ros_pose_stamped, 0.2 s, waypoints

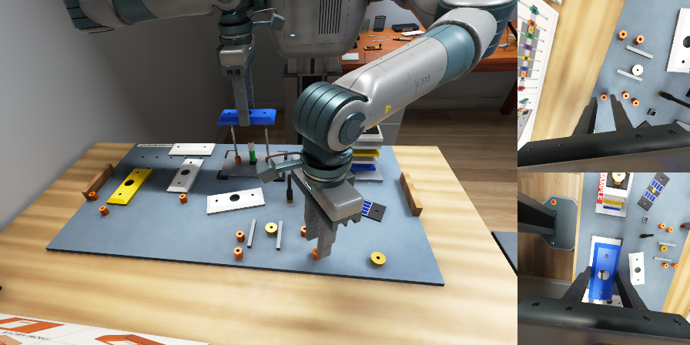R 471 -161 1034, 0 0 -100, 100 0 0, 57. L 748 11 920, 0 0 -100, -87 -49 0, 31. Base. Camera 1049 -15 1344, -75 -17 -64, -15 98 -9
right_pose: {position: {x: 0.4712, y: -0.1613, z: 1.0344}, orientation: {x: 0.706, y: 0.708, z: 0.001, w: 0.000}}
right_gripper: {position: 0.0571}
left_pose: {position: {x: 0.7481, y: 0.0110, z: 0.9197}, orientation: {x: -0.862, y: 0.506, z: -0.001, w: 0.000}}
left_gripper: {position: 0.0311}
base: {forward: 0.0000, left: 0.0000, turn_left: 0.000}

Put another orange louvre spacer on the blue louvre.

right_pose: {position: {x: 0.4716, y: -0.1611, z: 1.0196}, orientation: {x: 0.706, y: 0.709, z: 0.001, w: 0.001}}
right_gripper: {position: 0.0470}
left_pose: {position: {x: 0.7487, y: 0.0111, z: 0.8997}, orientation: {x: -0.862, y: 0.506, z: -0.001, w: 0.000}}
